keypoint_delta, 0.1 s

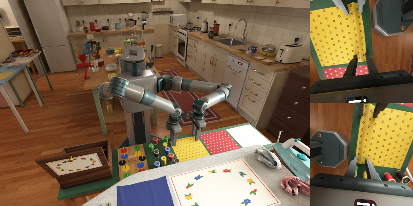R 98 820 801, 0 100 0, 26 0 -97, 31. L 253 820 844, 0 100 0, -26 0 97, 31. Base. Camera 1633, -2 54 84, 100 3 0

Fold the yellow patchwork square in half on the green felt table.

R500501499501500495498500505 L500502500500500496497500506
